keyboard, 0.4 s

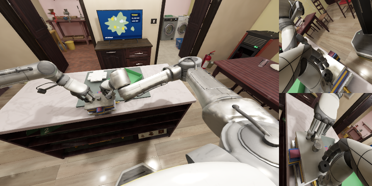R -192 445 404, -4 99 14, -84 -10 54, 44, tips 14 21 134, 25 80 135, 7 80 135, -11 44 71. L -327 445 372, -4 99 16, -99 -6 13, 43, tips 14 -21 134, 26 -80 135, 7 -80 135, -11 -43 71. Base. Head -19 46. Camera 569, 0 72 70, 100 0 0

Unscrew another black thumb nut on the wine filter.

R> k1 e38 j6 x3 thumb 1 3 -1 index 0 -2 -1 middle 0 -2 0 L> w1 k1 e38 j6 x4 thumb 1 -3 1 index -1 3 0 middle 0 3 0
